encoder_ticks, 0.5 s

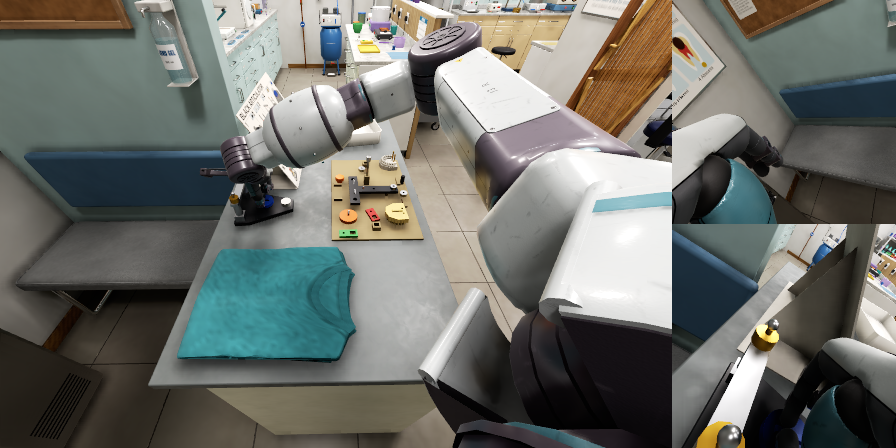R joints 120 52 -119 102 51 -76 112, 767 -360 38, 2 -1 -100, 65 -76 2, 0, tips 24 46 133, 28 69 135, 9 56 78. L joints 107 39 -45 106 61 -111 49, 721 174 467, 1 0 -100, -100 0 -1, 119, tips 22 14 152, 30 -130 154, 6 -130 154. Torso joints 484. Base. Head -47 45. Camera 169 -59 569, 48 -51 -71, -73 -68 0
3415,2638,692,3212,2625,1183,3321,0,24,46,133,28,69,135,9,56,78,3261,2486,1538,3252,2740,788,2601,119,22,14,152,30,-130,154,6,-130,154,484,0,0,2048,1515,2565

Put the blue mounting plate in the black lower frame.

3405,2636,692,3208,2617,1188,3326,0,25,50,131,28,65,133,9,56,78,3261,2486,1537,3252,2740,788,2601,119,22,14,152,30,-130,154,6,-130,154,484,0,0,2048,1515,2565
